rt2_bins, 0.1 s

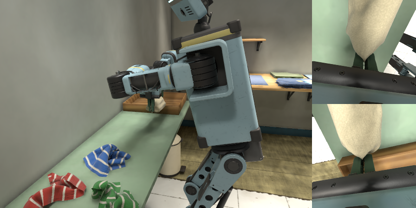R 330 -297 118, 1 6 -100, 100 0 1, 4. L 332 -114 119, 0 -5 -100, -100 0 0, 5. Base. Camera -40 1003 548, 28 -90 -32, -96 -28 -3

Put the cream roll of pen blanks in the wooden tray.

0 128 128 128 128 128 128 255 128 128 128 128 128 128 255 128 126 128
